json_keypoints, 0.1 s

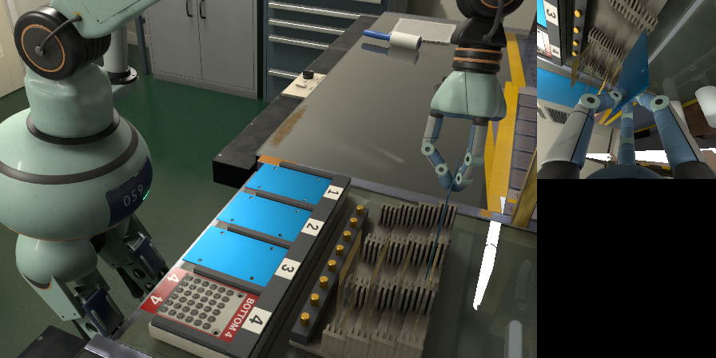R 645 -35 1024, 4 -35 -93, 100 -5 7, 0, tips 0 -7 146, 5 4 146, -5 4 146. Base. Camera 613 -677 1428, -29 77 -57, 93 36 1
{"arm": {"points": [639.9, 7.1, 1136.6, 635.2, -34.8, 1023.8, 655.2, -35.8, 1025.1], "thumb": [0.0, -6.9, 145.5], "index": [4.8, 4.2, 146.1], "middle": [-5.1, 4.3, 145.6]}, "base": [0.0, 0.0, 0.000]}

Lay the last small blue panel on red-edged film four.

{"arm": {"points": [626.4, -18.7, 1158.0, 596.1, -34.3, 1039.3, 653.0, -45.1, 1040.4], "thumb": [0.0, 19.8, 127.1], "index": [-27.3, -15.5, 114.6], "middle": [26.1, -15.2, 115.1]}, "base": [-0.2, 0.0, 0.000]}
